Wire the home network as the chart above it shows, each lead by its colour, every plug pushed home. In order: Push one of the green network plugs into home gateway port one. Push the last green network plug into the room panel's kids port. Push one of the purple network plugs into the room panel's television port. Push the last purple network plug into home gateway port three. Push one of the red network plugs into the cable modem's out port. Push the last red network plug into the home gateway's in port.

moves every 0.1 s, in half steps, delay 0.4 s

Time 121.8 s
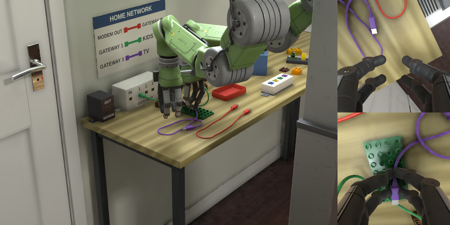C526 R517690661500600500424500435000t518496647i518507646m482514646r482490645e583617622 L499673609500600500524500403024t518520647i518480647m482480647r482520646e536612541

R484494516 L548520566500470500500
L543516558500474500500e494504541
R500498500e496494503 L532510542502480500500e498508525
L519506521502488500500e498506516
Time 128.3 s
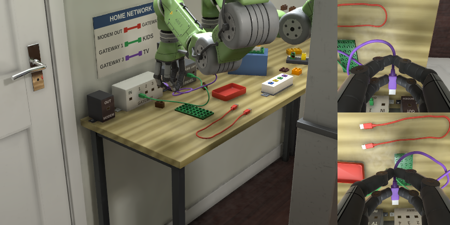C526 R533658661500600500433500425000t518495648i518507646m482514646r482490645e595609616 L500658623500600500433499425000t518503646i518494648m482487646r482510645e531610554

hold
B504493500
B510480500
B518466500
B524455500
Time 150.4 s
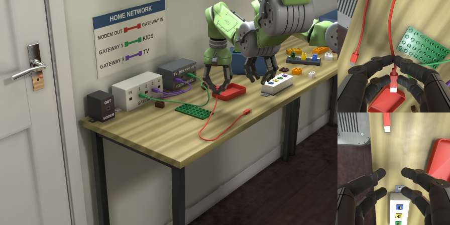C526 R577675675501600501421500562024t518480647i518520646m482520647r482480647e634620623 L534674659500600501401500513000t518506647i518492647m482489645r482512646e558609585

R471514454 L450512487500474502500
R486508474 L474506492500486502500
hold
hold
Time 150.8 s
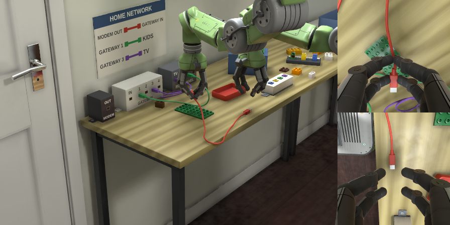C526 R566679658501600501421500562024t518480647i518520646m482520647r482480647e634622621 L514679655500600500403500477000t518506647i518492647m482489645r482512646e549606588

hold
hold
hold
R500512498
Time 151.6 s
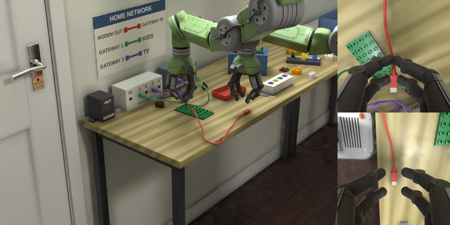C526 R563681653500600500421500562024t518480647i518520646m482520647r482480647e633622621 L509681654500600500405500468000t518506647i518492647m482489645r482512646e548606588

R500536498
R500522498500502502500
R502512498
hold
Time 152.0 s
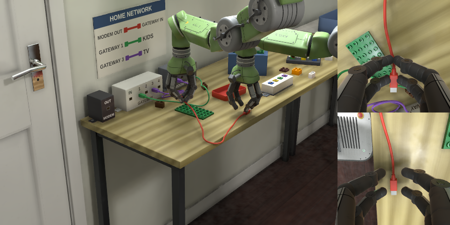C526 R562691653501600500421500562024t518480647i518520646m482520647r482480647e633623621 L509680654500600500405500468000t518506647i518492647m482489645r482512646e548606588

hold
hold
hold
R502500502t500505500i500495500m500494500r500505500
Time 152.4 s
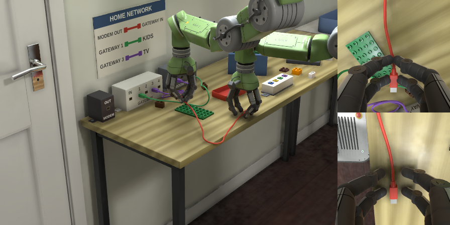C526 R562694653500600500422500563024t518480647i518520646m482520647r482480647e633624621 L509680654500600500405500468000t518506647i518492647m482489645r482512646e548606588

R505498503
R505498503t500505500i500495500m500494500r500505500
Rt500505500i500495500m500494500r500505500
Rt500505500i500495500m500494500r500505500
Rt500505500i500495500m500499500r500501500
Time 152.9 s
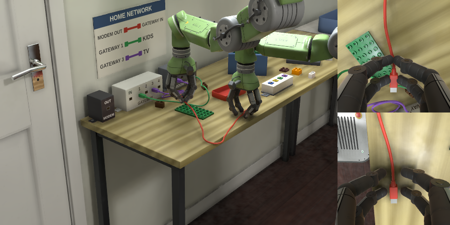C526 R562694653500600500422500563017t518484647i518517647m482517647r482483647e633624621 L509681654500600500405500468000t518506647i518492647m482489645r482512646e548606588

R502500498t500505500i500495500m500499499
Rt500505500i500495500
Rt500505500i500495500m500499499
Rt500506500i500494500
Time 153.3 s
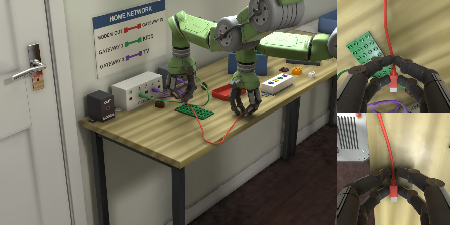C526 R563694653500600500422500563006t518490647i518511647m482513648r482485647e633624621 L509680654500600500405500468000t518506647i518492647m482489645r482512646e548606588

Rt500507499i500493499
Rt500503498i500496498m500498499r500503499
Rt500516491i500478488m500479491r500521491
Rt500529482i500461473m500462477r500538477
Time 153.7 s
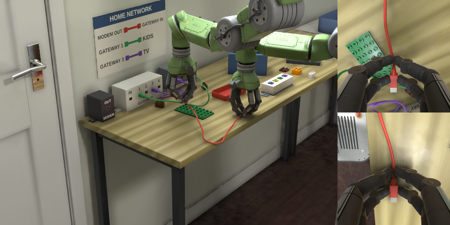C526 R563694653500600500422500562000t518493648i518509648m482514647r482485647e633624621 L509680654500600500405500468000t518506647i518492647m482489645r482512646e548606588

Rt500537472i500451458m500452463r500547463
Rt500537473i500452459r500546464
Rt500535474i500454460
Ri500455461
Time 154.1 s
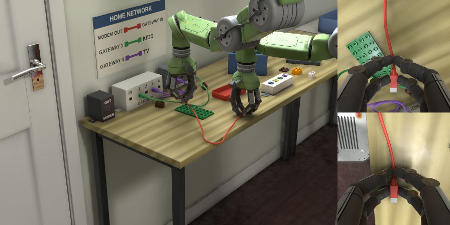C526 R563694653500600500422500563000t518493648i518508648m482512646r482487646e633624621 L509681654500600500405500468000t518506647i518492647m482489645r482512646e548606588

hold
hold
hold
hold
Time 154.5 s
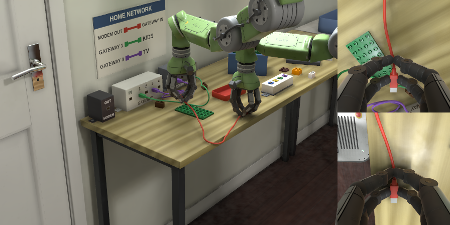C526 R563694653500600500422500563000t519495647i518505646m482512646r482488646e633624621 L509680654500600500405500468000t518506647i518492647m482489645r482512646e548606588

R500492500
R500484498 L502498498
R495470495500494500500 L498492488500498500500
R490456487500486500500 L494482473500494500500
R476448477500472500500 L487470451500490500500
R464448465500458500500 L482460434500486500500
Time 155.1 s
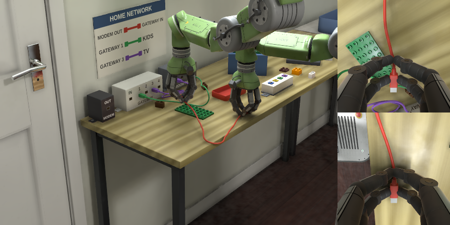C526 R563693653500600500422500562000t519495647i518505646m482512646r482488646e633624621 L509680654500600500405500468000t518506647i518492647m482489645r482512646e548606588

R453450458500448498500 L478454422500484498500
R451450457500444498500 L476450421500482498500
R451450459500444500500 L476452421500482500500
R451452459500444500500 L478454418498480500500e509508454
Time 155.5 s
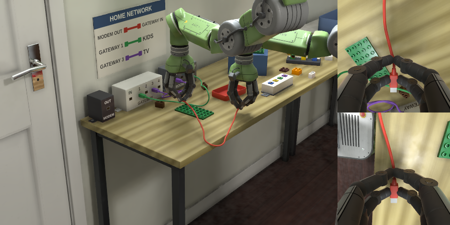C526 R558684649499600500412499547000t519495647i518505646m482512646r482488646e631622622 L506675646500600500407500462000t518506647i518492647m482489645r482512646e549608581

R453452458498446500500 L479460416498480500500
R453450456498446500500 L479462414498480500500
R453452456500444500500 L481468412500482498500
R451450457500444500500 L483468410500480498500
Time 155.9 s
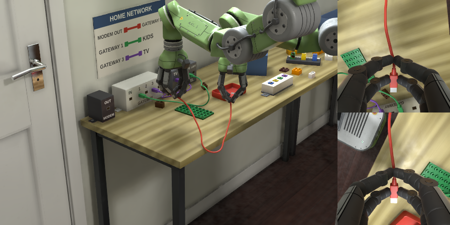C526 R548674641500600501400500509000t519495647i518505646m482512646r482488646e623619623 L501666629500600501413500451000t518506647i518492647m482489645r482512646e552610570

R451450459498444500500 L482470408498480500500
R453450458498444500500 L483470410498480500500
R453452458500446500500 L483470414498482500500
R456454460500448502500 L483470416498482500500
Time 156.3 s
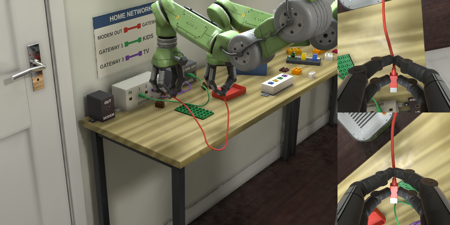C526 R538664632500600500405500470000t519495647i518505646m482512646r482488646e613614622 L497659612500600501420501439000t518506647i518492647m482489645r482512646e554610561

R465462467498456502500m500454464 L487476429498484500500
R476472477498468500500 L493484451498488500500
R488484490500484500500e483478496 L498490474e501498496
R497492496
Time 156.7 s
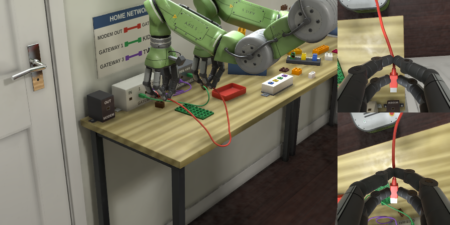C526 R527654624500600500423500436000t519495647i518505646m482512646r482488646e603608620 L493653594500600501429500429000t518506647i518492647m482489645r482512646e558608554

R502498500r500546465 L502498500
hold
hold
R502498500500498500500
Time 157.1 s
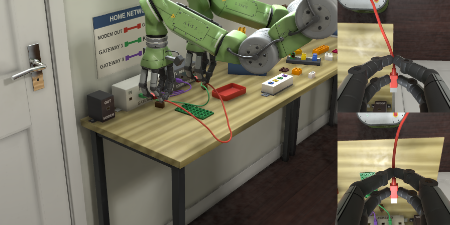C526 R524650621500600500433500426000t519496647i518505646m482512646r482488646e599604619 L491650587500600500433500426000t518506647i518492647m482489645r482512646e558607553

hold
L504498501
hold
hold
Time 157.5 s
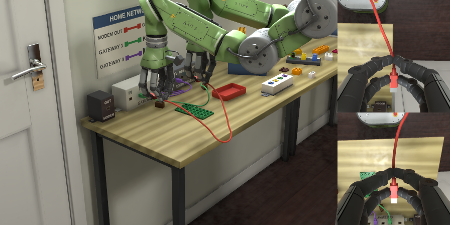C526 R524650621500600500433500425000t519495647i518505646m482512646r482488646e599604619 L491651587500600500433500426000t518506647i518492647m482489645r482512646e558608553

hold
B501500500
B506499500
B516497500
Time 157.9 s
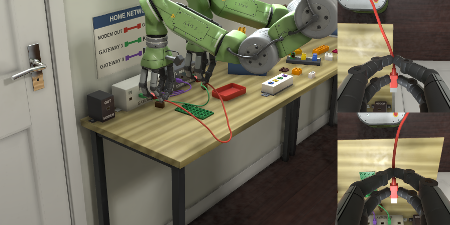C526 R524650621500600500434500425000t519495647i518505646m482512646r482488646e599604619 L492650587500600500433500426000t518506647i518492647m482489645r482512646e558608553

B527495501
B537494501
B545492501
L495502509500500498500 B550491500
B554490501
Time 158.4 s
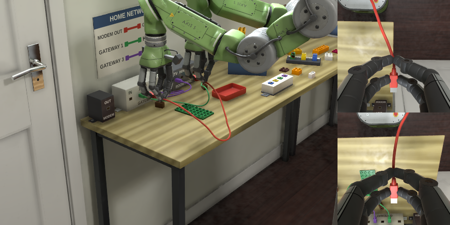C526 R521650624500600500434500425000t519495647i518505646m482512646r482488646e595604624 L489650590499600500433500426000t518506647i518492647m482489645r482512646e555608557

B555491501
B554491501
B551491501
B545492501
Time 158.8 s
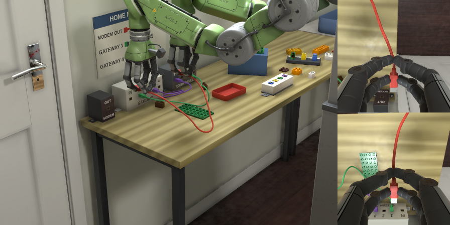C526 R507651641500600500434500425000t519495647i518505646m482512646r482488646e583604640 L475651607500600500433500426000t518506647i518492647m482489645r482512646e542607573

B539493501
B530495500
B521496500
B510498500
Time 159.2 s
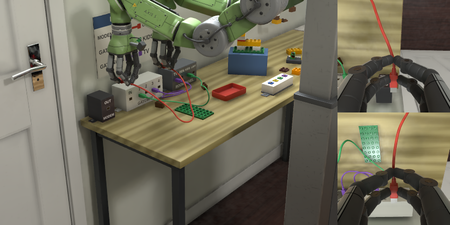C526 R494651657500600500434500425000t519495647i518505646m482512646r482488646e570604656 L462651624500600500434500425000t518506647i518492647m482489645r482512646e529607590

hold
hold
hold
hold
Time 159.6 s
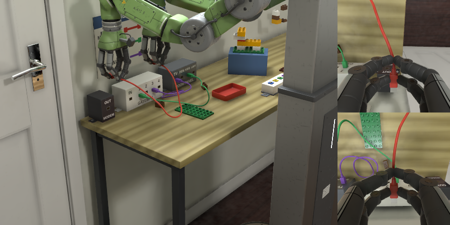C526 R488651665500600500434500425000t519495647i518505646m482512646r482488646e564604664 L456651631500600500434500425000t518506647i518492647m482489645r482512646e523607597

hold
hold
hold
hold
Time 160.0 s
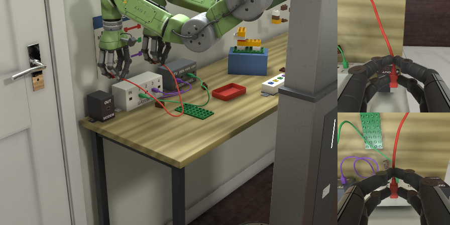C526 R489650664500600500434500425000t519495647i518505646m482512646r482488646e564604664 L457650630500600500434500425000t518506647i518492647m482489645r482512646e523607597

hold
hold
hold
hold
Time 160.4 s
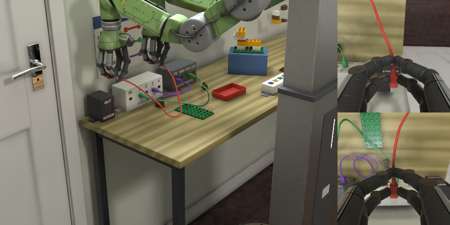C526 R488651665500600500434500425000t519495647i518505646m482512646r482488646e564604664 L456651631500600500434500425000t518506647i518492647m482489645r482512646e523607597

hold
hold
hold
R503510495 L508514501
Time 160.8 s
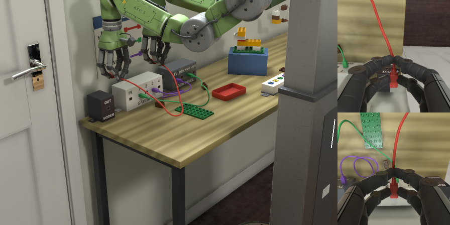C526 R488650664500600500434500425000t519495647i518505646m482512646r482488646e564604664 L457650631500600500434500425000t518506647i518492647m482489645r482512646e523607597

R505526491498498498500 L515536504498502500500
R504548487495496495500 L523566507498502498500
R504562485493494493500 L528586510498502498500
R502568488495494495500 L528596510498502498500
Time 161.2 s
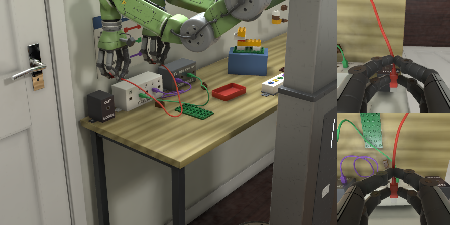C526 R488651664500600500434500425000t519495647i518505646m482512646r482488646e564604664 L457651631500600500434500425000t518506647i518492647m482489645r482512646e523608597

R499564494495496497500 L524594511
R496556501 L511582508500502500500
R497548505 L503570508
R499536504 L497548507
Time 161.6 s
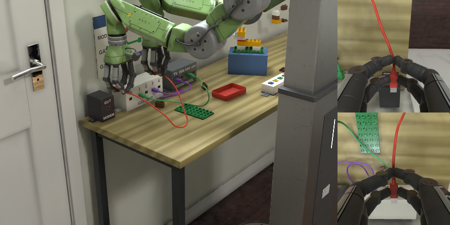C526 R489661662504600496437500423000t519495647i518505646m482512646r482488646e563606664 L461665632502600498433500426000t518506647i518492647m482489645r482512646e526612596

R499522504 L499532504
R500510502 L500514502
hold
L502498502
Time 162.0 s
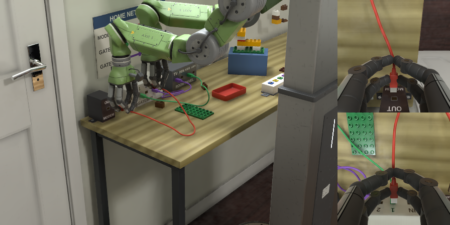C526 R487673662506600495437500422000t519495647i518505646m482512646r482488646e561609664 L462683634502600498432500427000t518506647i518492647m482489645r482512646e527617596

hold
R502498502
hold
R503498504
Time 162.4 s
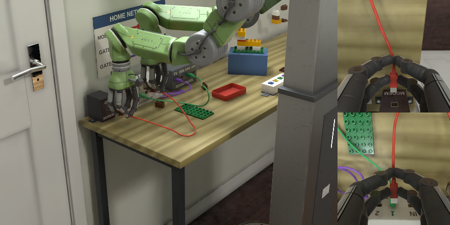C526 R487675662505600495437500422000t519495647i518505646m482512646r482488646e561609664 L462685634502600498432500427000t518506647i518492647m482489645r482512646e527618596

R503498504
hold
hold
hold
L500498500
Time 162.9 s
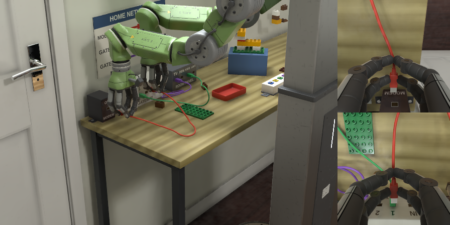C526 R487675662505600495437500422000t518495647i518505646m482512646r482488646e561609664 L462685635502600498432500427000t518506647i518492647m482489645r482512646e527618596

L497498505
L493498507
L493498507
L493498507
L493498507
L493498507
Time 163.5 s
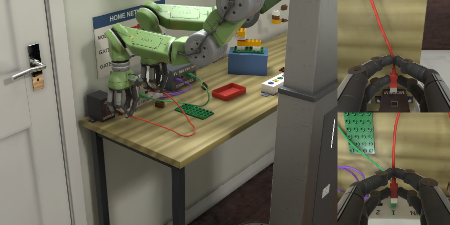C526 R487675663505600495437500422000t518495647i518505646m482512646r482488646e561609664 L461685635502600498432500427000t518506647i518492647m482489645r482512646e526618597

L493498507
L493498507
L493498507
L493498507
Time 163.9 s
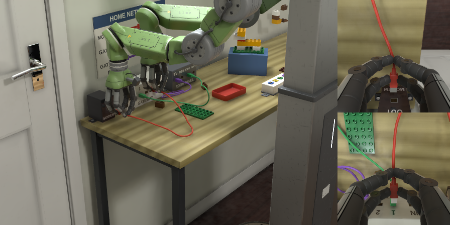C526 R487675663505600495437500422000t518495647i518505646m482512646r482488646e561609664 L459685636502600498432500427000t518506647i518492647m482489645r482512646e524617598

L493498509
L493498509
L493498507
L493496507
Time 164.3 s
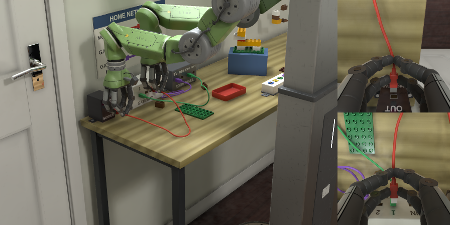C526 R487675663505600495437500422000t518495647i518505646m482512646r482488646e561609664 L457685638502600498432500427000t518506647i518492647m482489645r482512646e522617599

L493496507
L493496509
L493494509
L492494511
